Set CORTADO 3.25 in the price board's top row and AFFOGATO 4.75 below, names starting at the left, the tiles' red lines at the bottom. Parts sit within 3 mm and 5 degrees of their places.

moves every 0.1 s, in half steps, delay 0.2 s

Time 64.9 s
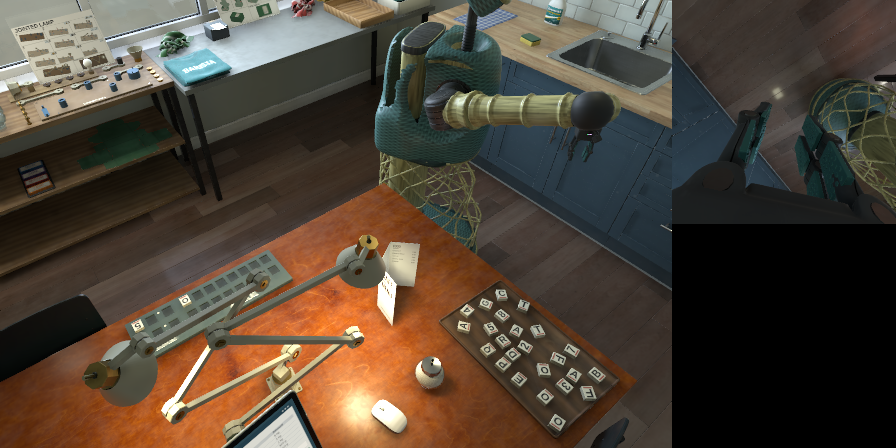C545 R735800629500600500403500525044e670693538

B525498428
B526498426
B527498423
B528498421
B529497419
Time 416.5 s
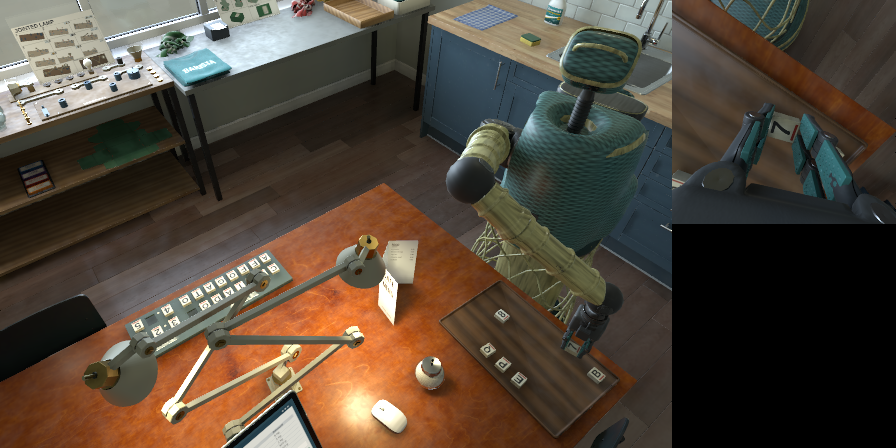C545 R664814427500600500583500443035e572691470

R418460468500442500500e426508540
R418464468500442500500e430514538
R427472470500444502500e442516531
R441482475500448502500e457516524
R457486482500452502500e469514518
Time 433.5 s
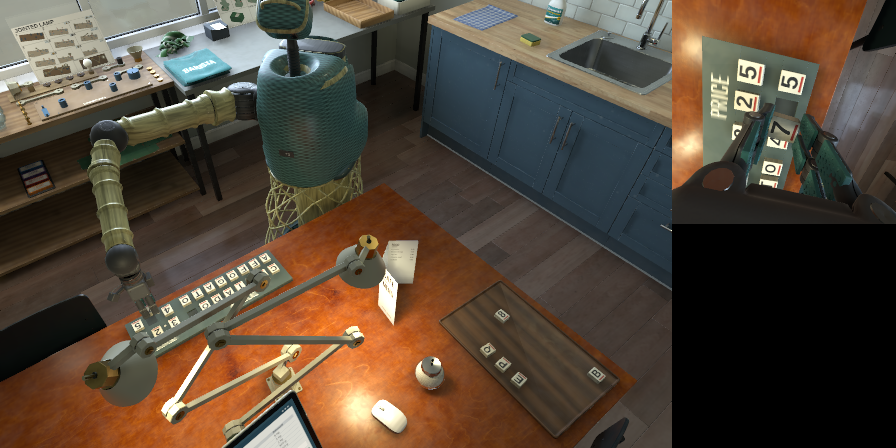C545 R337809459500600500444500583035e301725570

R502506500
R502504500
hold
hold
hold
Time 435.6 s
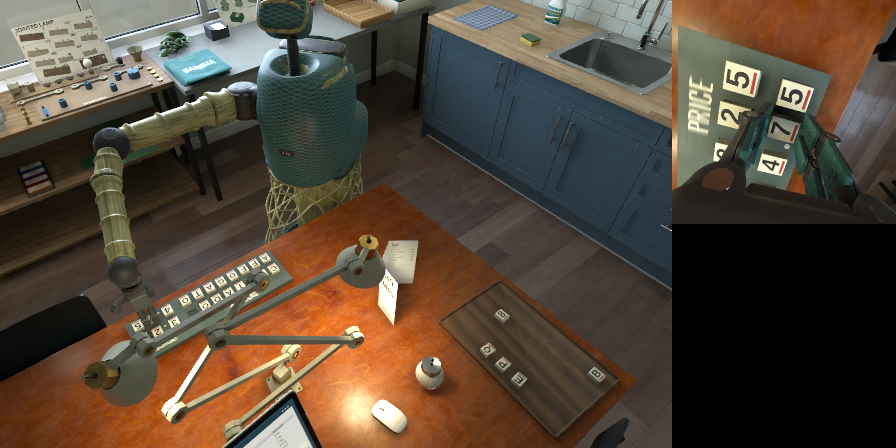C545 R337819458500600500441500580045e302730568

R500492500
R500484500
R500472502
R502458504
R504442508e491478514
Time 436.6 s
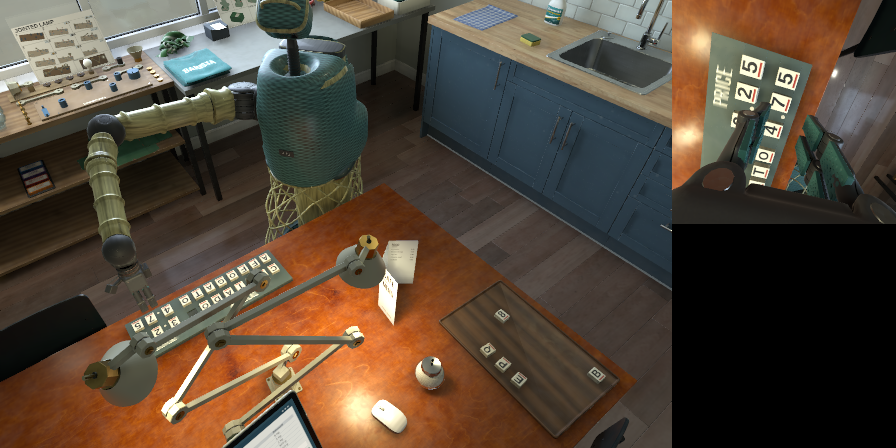C545 R339796466500600499440501580045e297718576

R526444581e469470558
R524458575e473478551
R519470559e480484541
R514476539e489488525
R509486522
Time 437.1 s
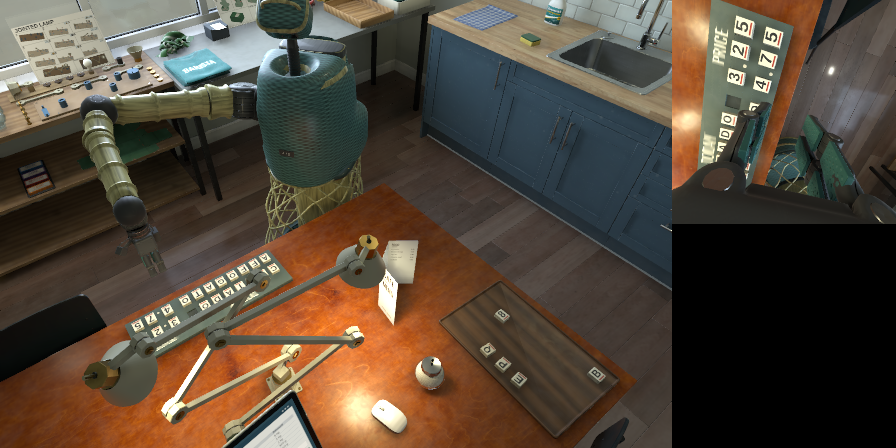C545 R345782486499600499440501580045e289710591

R506498508
R502506500
R500506500
R500504500
hold
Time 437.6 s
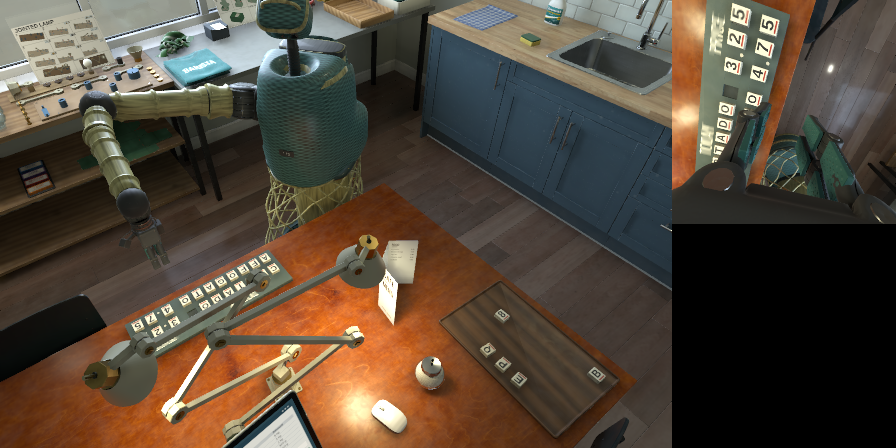C545 R346781489500600500440500580045e288709593

hold
hold
hold
hold
hold
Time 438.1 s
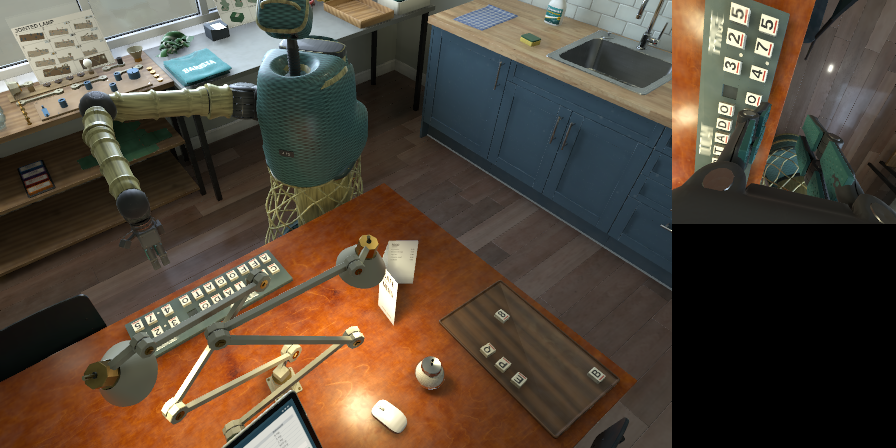C545 R346782489500600500440500580045e288709593

hold
hold
hold
hold
hold
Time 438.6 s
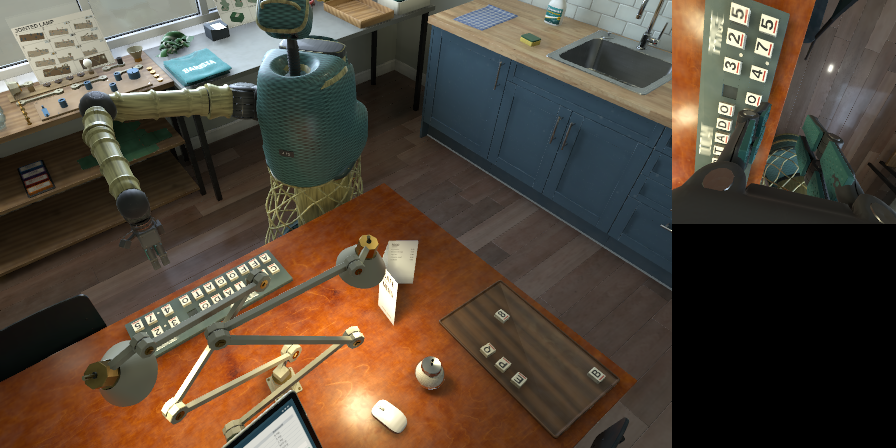C545 R346782489500600500440500580045e288709593

done
